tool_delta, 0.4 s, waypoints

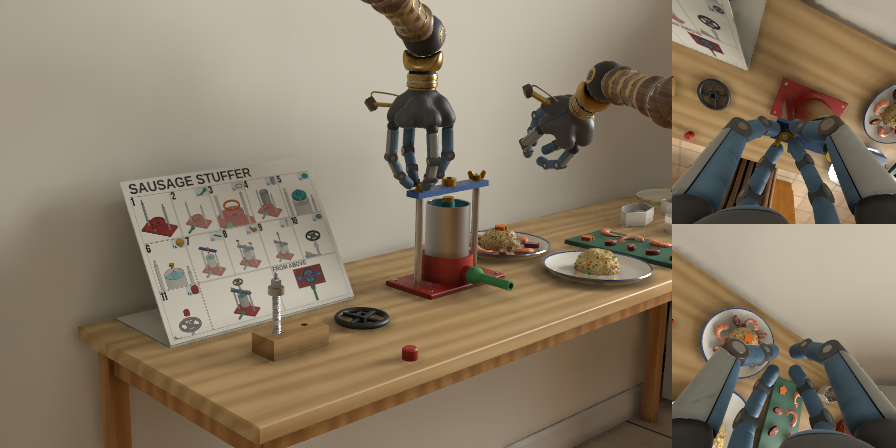R 454 343 2125, -31 61 73, 90 -8 44, 28, tips 0 -24 179, 24 0 179, 0 24 179, -23 0 179. L 165 362 1865, -1 100 0, -30 -1 95, 26, tips 0 24 180, 21 0 179, -7 -22 179, -21 0 179. Base. Camera 591, 0 24 97, 100 0 0

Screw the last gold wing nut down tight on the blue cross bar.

R500501499500500500499t500500500m500500500r500500500 L498500466500500501501t500500498i503500500m511499499r498501500 B500500500
